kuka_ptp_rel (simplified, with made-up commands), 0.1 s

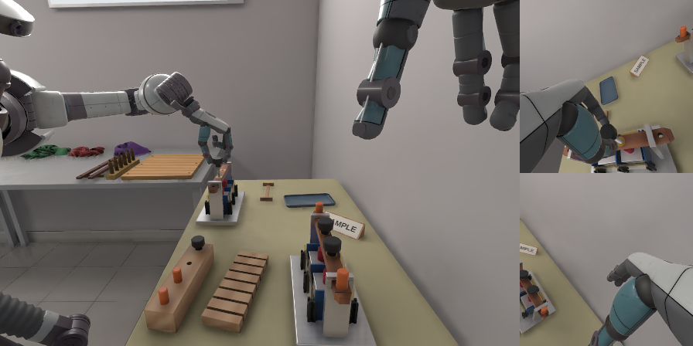R joints 23 110 19 91 105 -64 8, 680 -611 430, 0 0 -100, 100 0 0, 119, tips 21 -14 152, 30 130 154, 6 130 155. L joints 117 51 -80 129 59 -84 70, 644 108 209, 0 0 -100, -99 12 0, 16, tips 22 -33 153, 23 -82 155, 9 -56 79. Torso joints 406. Base. Camera 446 -784 461, 35 88 -32, 93 -37 -2

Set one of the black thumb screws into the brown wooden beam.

L: PTP_REL {A1 -0.26, A2 0.02, A3 -0.11, A4 0.03, A5 -0.32, A6 0.13, A7 0.06}
L: GRIP(0.6)
